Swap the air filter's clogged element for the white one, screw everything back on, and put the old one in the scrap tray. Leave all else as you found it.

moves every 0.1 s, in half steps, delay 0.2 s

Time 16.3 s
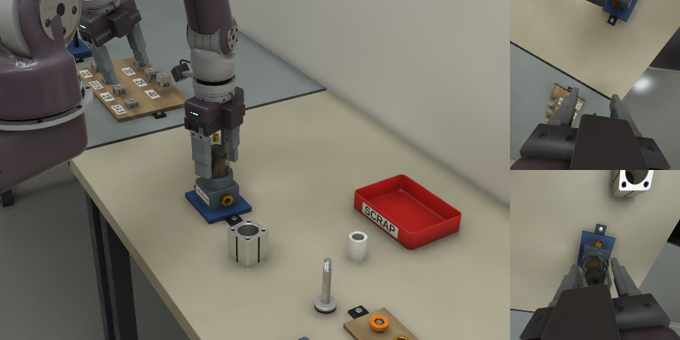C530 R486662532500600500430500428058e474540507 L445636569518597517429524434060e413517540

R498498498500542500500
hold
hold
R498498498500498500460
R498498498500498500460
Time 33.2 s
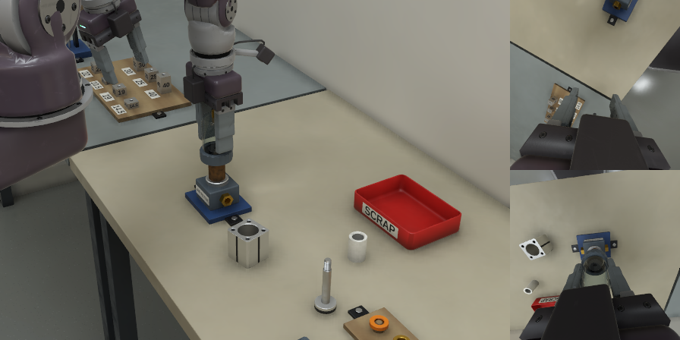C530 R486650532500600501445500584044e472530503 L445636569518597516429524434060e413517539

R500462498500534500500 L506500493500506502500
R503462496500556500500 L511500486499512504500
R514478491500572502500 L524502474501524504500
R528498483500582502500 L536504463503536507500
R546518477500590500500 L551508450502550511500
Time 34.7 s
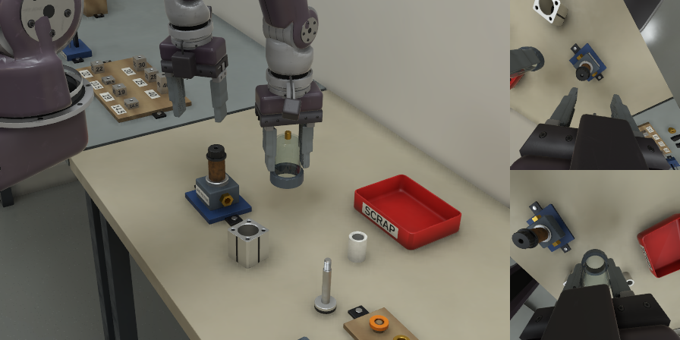C530 R517655518500600500600500508044e492537493 L480644538504600502409502542066e436531522

R520556490500586498500 L513508486498516502500
R507550497500566500500 L504504493
R498540500500544500500
R496526499500522498500
R496516499500508498500e507514506 Le498502502
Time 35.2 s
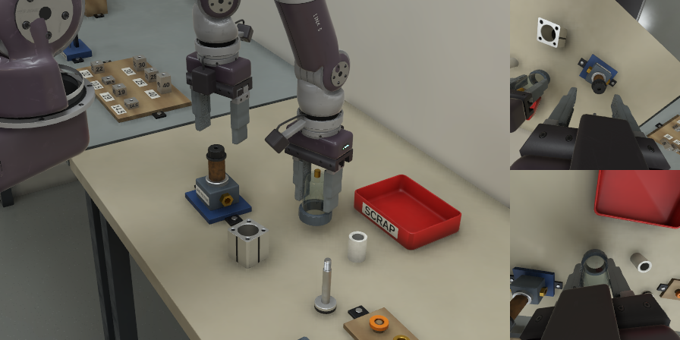C530 R527670514500600499574500433044e499552490 L487647532500600500422500562066e441538519

R498506500
L498498502500502500500
hold
hold
L496498499
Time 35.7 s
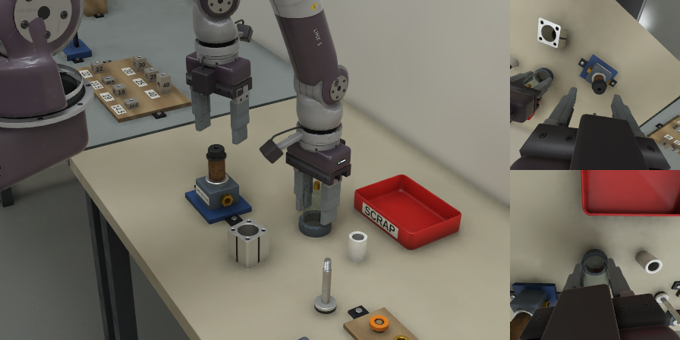C530 R526674513500600500567499425044e500556491 L487647532500600500422500562066e441538519

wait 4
L496498501
hold
hold
hold
R498500502500500500521 L494506501500500500495
L489518502500502500486
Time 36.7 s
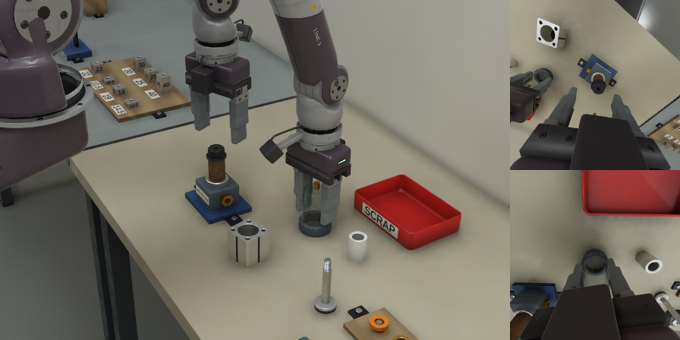C530 R526674513500600499567499426044e500556491 L487647532500600500422500563066e441538519

R498498500 L485538501
R498494500 L486548499500502498496
R496486499 L490542500
R496474499 L496528501
R496454499 L496514499500500500500
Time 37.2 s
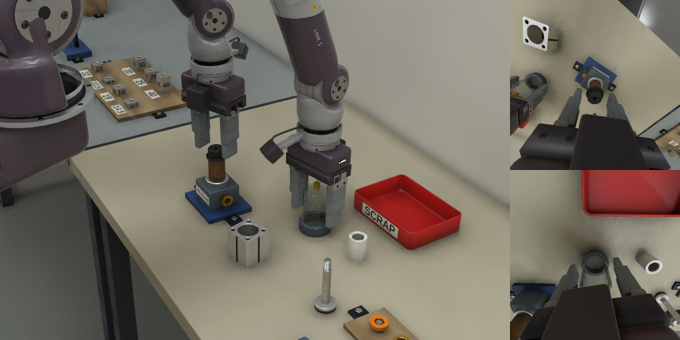C530 R527674514500600499567499425065e500556491 L484656532500600500423500564048e441543520

R500434500502500498497
R506418493506502493500
R513412486511506488500
R523426478519510479497
R532442472523510470493 L498498500500500500460
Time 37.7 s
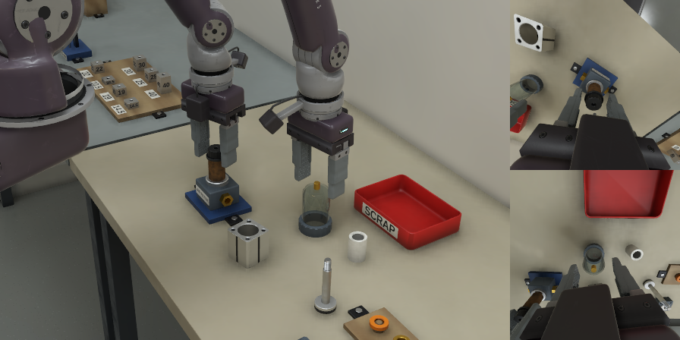C530 R528658513504600503566500425062e499542489 L484659532500600500423500564048e442547520

R534456472523510470500e492462460 L498498500500500500460e504504503
R530464476520510474500 L496498501500500500467e504496503
R521472480514508481500 Le504500503
R513480488507504487500
R503492495503502495500
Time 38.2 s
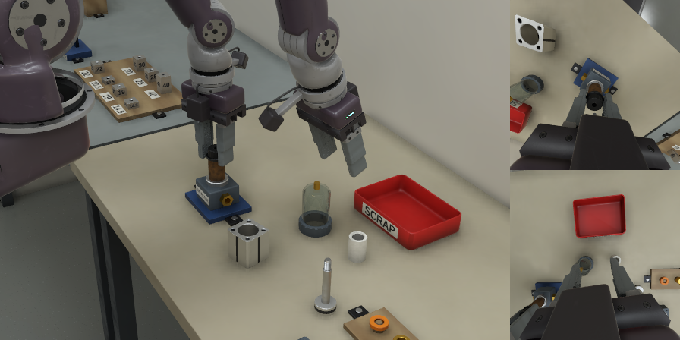C530 R536645506529593521559500419055e497527479 L484659532500600500423500564033e442546520

hold
hold
hold
hold
L496498501500456500500
L496498501498412500500
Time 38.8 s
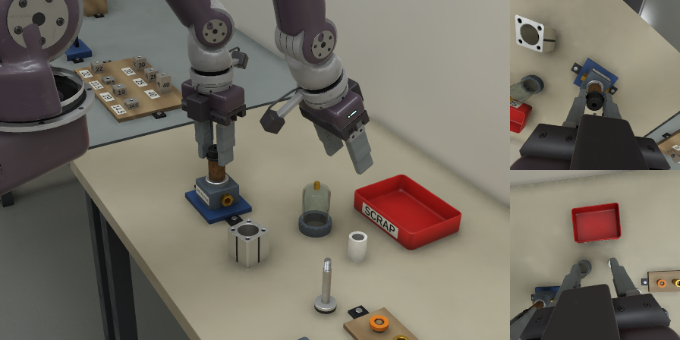C530 R537644505532592523558500418055e497526477 L484659532500600500423500564033e442546520

L496498501498396500500
L496498501498396498500
L495498503500394498500
L495498503498394500500
L495496503498394500500
